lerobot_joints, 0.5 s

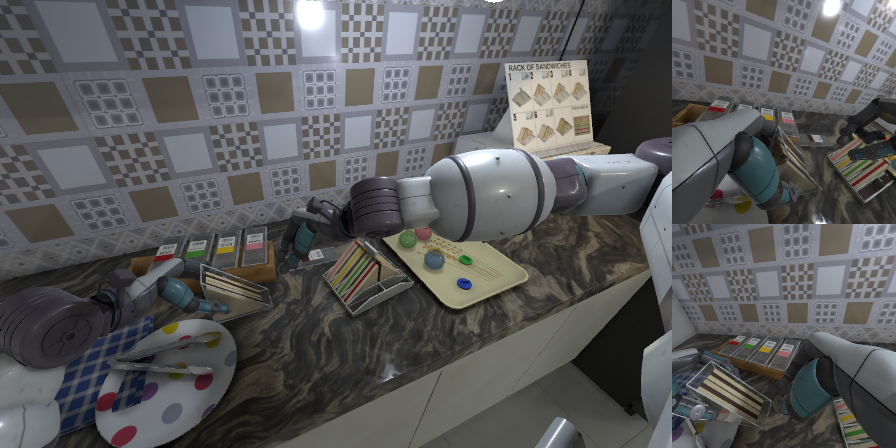R joints 114 77 -102 136 46 -47 104, 597 -203 198, 16 56 -81, 97 -26 1, 3, tips 21 40 153, 24 74 155, 9 54 93. L joints 53 29 -35 121 53 -68 59, 621 -64 158, -17 -71 -69, -98 22 2, 51, tips 22 -22 153, 30 -94 154, 6 -94 155. Torso joints 499. Base. Head -34 35. Camera 175 -49 595, 68 -46 -57, -56 -83 0
{"right_j1.pos": 114.0, "right_j2.pos": 77.4, "right_j3.pos": -101.9, "right_j4.pos": 136.3, "right_j5.pos": 46.0, "right_j6.pos": -47.3, "right_j7.pos": 103.6, "right_grip.pos": 3, "right_thumb_x.pos": 21.5, "right_thumb_y.pos": 40.4, "right_thumb_z.pos": 153.3, "right_index_x.pos": 23.8, "right_index_y.pos": 74.3, "right_index_z.pos": 154.9, "right_middle_x.pos": 8.8, "right_middle_y.pos": 54.0, "right_middle_z.pos": 92.9, "left_j1.pos": 52.9, "left_j2.pos": 29.0, "left_j3.pos": -35.0, "left_j4.pos": 120.7, "left_j5.pos": 52.8, "left_j6.pos": -67.6, "left_j7.pos": 58.9, "left_grip.pos": 43, "left_thumb_x.pos": 21.9, "left_thumb_y.pos": -21.9, "left_thumb_z.pos": 153.1, "left_index_x.pos": 30.3, "left_index_y.pos": -93.6, "left_index_z.pos": 154.4, "left_middle_x.pos": 5.8, "left_middle_y.pos": -93.7, "left_middle_z.pos": 154.7, "t1.pos": 499.2, "forward.pos": 0.0, "left.pos": 0.0, "turn_left.pos": 0.0, "pan.pos": -34.3, "tilt.pos": 34.8}

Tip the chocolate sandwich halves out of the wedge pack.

{"right_j1.pos": 113.1, "right_j2.pos": 77.4, "right_j3.pos": -101.4, "right_j4.pos": 136.8, "right_j5.pos": 45.4, "right_j6.pos": -47.3, "right_j7.pos": 104.4, "right_grip.pos": 0, "right_thumb_x.pos": 21.7, "right_thumb_y.pos": 47.3, "right_thumb_z.pos": 152.2, "right_index_x.pos": 24.5, "right_index_y.pos": 68.5, "right_index_z.pos": 153.8, "right_middle_x.pos": 8.8, "right_middle_y.pos": 54.0, "right_middle_z.pos": 91.4, "left_j1.pos": 52.7, "left_j2.pos": 29.1, "left_j3.pos": -35.1, "left_j4.pos": 120.6, "left_j5.pos": 52.8, "left_j6.pos": -67.5, "left_j7.pos": 58.8, "left_grip.pos": 31, "left_thumb_x.pos": 25.2, "left_thumb_y.pos": -60.8, "left_thumb_z.pos": 142.2, "left_index_x.pos": 29.7, "left_index_y.pos": -68.3, "left_index_z.pos": 148.4, "left_middle_x.pos": 6.0, "left_middle_y.pos": -79.8, "left_middle_z.pos": 150.3, "t1.pos": 500.4, "forward.pos": -0.1, "left.pos": 0.1, "turn_left.pos": 0.0, "pan.pos": -34.3, "tilt.pos": 34.8}
